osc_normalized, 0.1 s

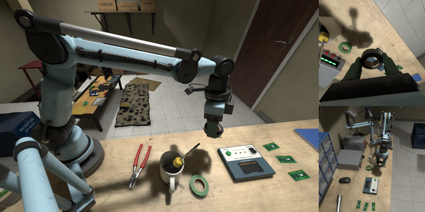R 383 -327 163, 6 -20 -98, 96 27 0, 59. Camera 61 -380 477, 55 55 -63, 71 -71 0

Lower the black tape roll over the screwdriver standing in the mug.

[-0.105, -0.017, 0.104, 0.007, -0.005, 0.088, -0.04]
